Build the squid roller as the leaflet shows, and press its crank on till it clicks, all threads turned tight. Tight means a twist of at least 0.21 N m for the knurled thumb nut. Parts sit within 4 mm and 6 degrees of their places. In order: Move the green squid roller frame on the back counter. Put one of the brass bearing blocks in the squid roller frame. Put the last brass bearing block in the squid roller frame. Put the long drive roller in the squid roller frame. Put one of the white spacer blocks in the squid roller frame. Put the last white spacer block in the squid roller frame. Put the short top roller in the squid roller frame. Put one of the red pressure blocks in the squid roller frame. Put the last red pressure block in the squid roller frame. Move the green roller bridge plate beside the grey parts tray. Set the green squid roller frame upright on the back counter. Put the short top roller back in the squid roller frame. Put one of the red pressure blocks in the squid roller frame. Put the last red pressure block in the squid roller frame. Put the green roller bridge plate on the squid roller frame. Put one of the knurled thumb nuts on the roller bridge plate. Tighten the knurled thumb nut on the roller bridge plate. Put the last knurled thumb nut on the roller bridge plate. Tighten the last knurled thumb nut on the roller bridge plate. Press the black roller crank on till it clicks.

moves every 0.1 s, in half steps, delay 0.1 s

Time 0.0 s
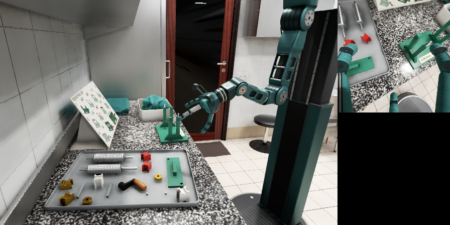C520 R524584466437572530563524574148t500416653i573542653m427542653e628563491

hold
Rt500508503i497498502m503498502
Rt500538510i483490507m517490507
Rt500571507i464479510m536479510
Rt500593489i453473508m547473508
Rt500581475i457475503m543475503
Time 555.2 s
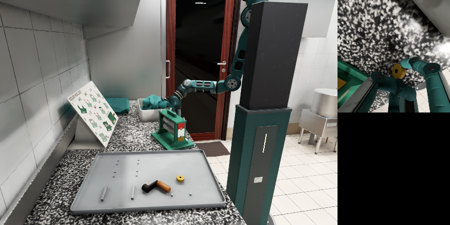C520 R504621551479597491589523539035t500529606i521512651m479512653e592558539

R506500502486498533500
R506500502484498535500
R506502502484500535500
R506504502486500533500
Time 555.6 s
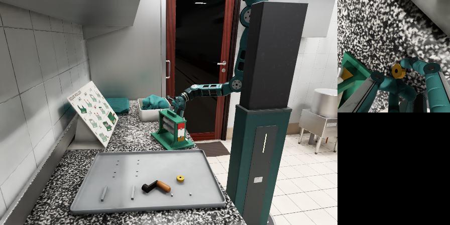C520 R505620551456588480580548536035t500529606i521512651m479512653e599559538

R506506502486500533500
R504508502484500535500
R502508504486500535500
R502508506488500533500
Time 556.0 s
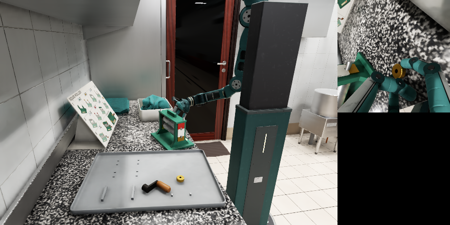C520 R505621551436571471565571529035t500529606i521512651m479512653e599559539

R502504506489502525500
R500500504495502512500
R500500500
hold
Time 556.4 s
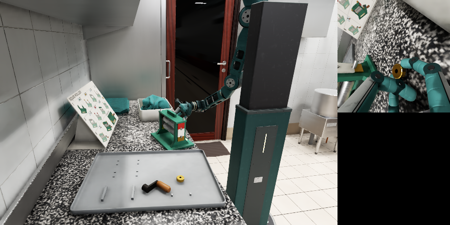C520 R505622552424556467551583523035t500529606i521512651m479512653e594558544

hold
hold
R500504500
R500508500
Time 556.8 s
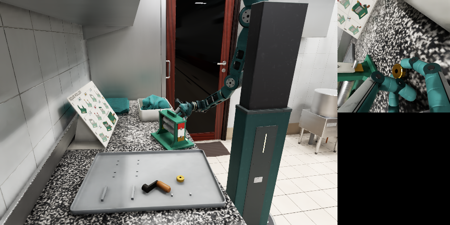C520 R505622552424556467551583523035t500529606i521512651m479512653e594558544

R500510500
R500508500
hold
hold
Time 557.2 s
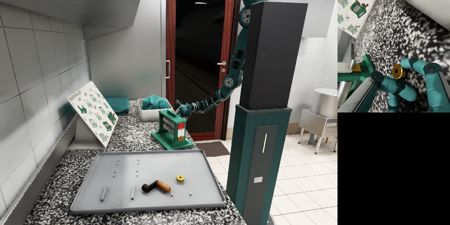C520 R505624552424556467551583523035t500529606i521512651m479512653e592557545

hold
Ri506504500m494504500
Ri511506500m489506500
Ri512507499m487507499
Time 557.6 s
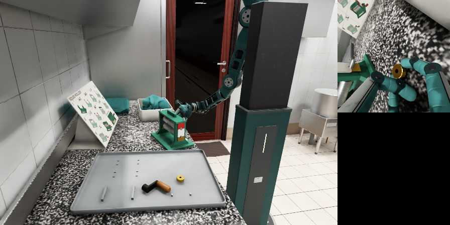C520 R505624552424556467551583523038t500529606i524514651m478513653e592557545

R500502500i505503500m492504500
Ri500500501
R502504498i495497502m498501503
Ri492495502m501500503
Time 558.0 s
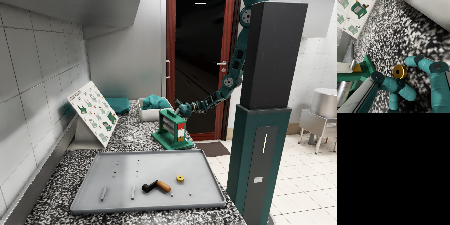C520 R505623552423556467551583523047t500529606i530517651m472516652e592557546

Ri490494501m505497503
Ri497498500m504497503
Ri502501499m504498502
Ri504503499m501500500
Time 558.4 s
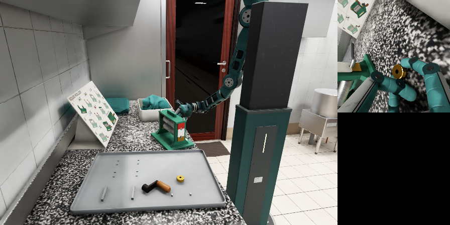C520 R506624552424556467551583523037t500529606i522513653m477513655e592557545

Rm497502498
Rm491505497
Ri502501500m491505497
R506494502i503502500m491505497
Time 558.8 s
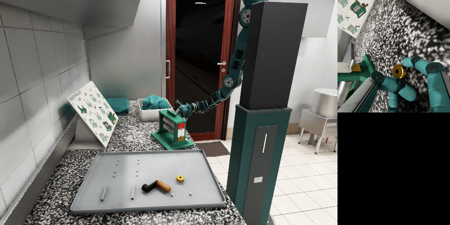C520 R505624552424556467551583523041t500529606i525515652m475514652e592557545

R512486503i504502499m490506499
R514480503i501501500m497502501
R512476501502498498500m503498502
R508472496504496496500i499499501m506497502
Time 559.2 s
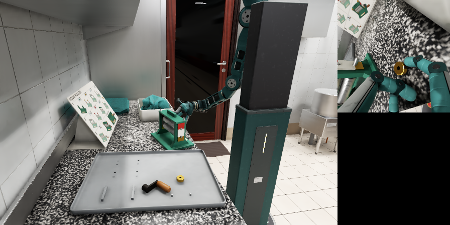C520 R508621552424556467551583523050t500529606i528516652m467519651e596558543

R505474488506494494500
R503480478509488487500m503498500
R500488470515484483500
R500496468521480477500
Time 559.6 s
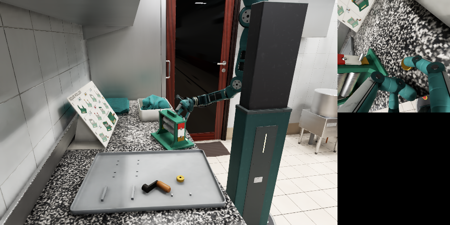C520 R509616549431564466555577532045t500529606i527516652m472516653e601559538

R500502470527478471500
R499506480530480466500
R495506490532480462500
R492502502530484460500
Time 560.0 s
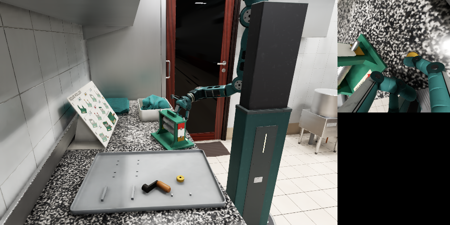C520 R510617543453584472564554554045t500529606i527516652m473516652e603559536

R489496515528490458500
R487490521524496461500
R487486523520502465500
R491482520517506471500
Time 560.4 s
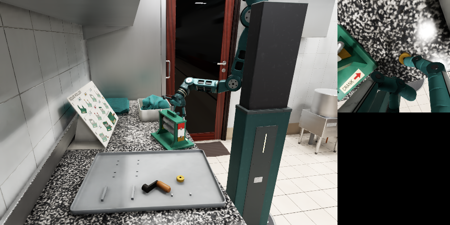C520 R508617546478597486571525566045t500529606i527516652m473516652e593558540

R491480518515508477500
R493482516513508481500
R495486512509508485500
R496492506506506492500
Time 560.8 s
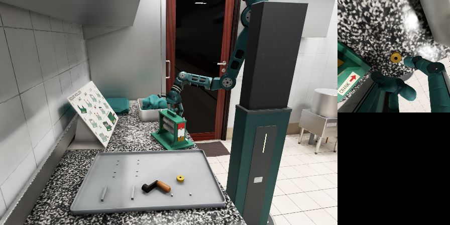C520 R506613551497600499577503563044t500529606i527516652m473516652e585556541

R498498502
hold
hold
Rt500498507
Rt500486528
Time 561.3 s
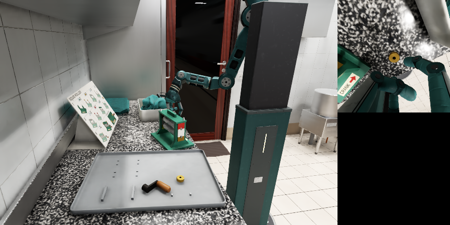C520 R506612551500600500579500562045t500529606i527516652m473516652e583556542

Rt500476533
Rt500479523
Rt500480512
Rt500480509
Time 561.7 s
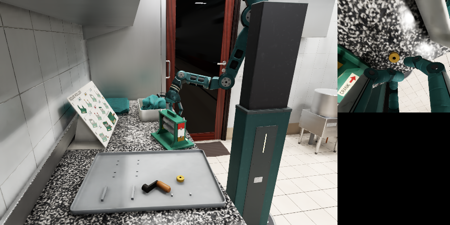C520 R506612552500600500579500562031t500509638i527516652m473516652e583556542

Rt500481507
Rt500485502
Rt500485501
hold
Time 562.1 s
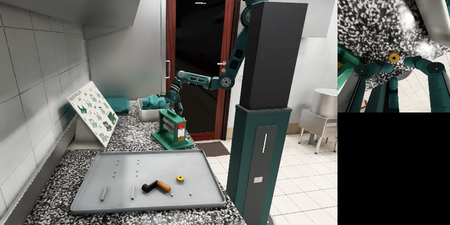C520 R506612552500600500579500562033t500488646i527516652m473516652e583556542

Rt500486506
Rt500490506
Rt500497505i497498500m504498500
Rt500501502
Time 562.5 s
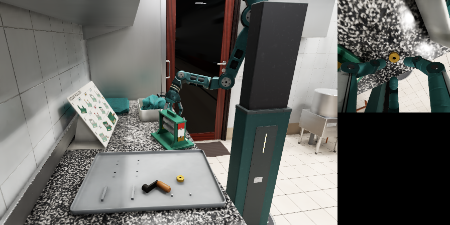C520 R506612552500600500579500562043t500474649i527516652m473516652e583556542

hold
hold
hold
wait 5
R500516502
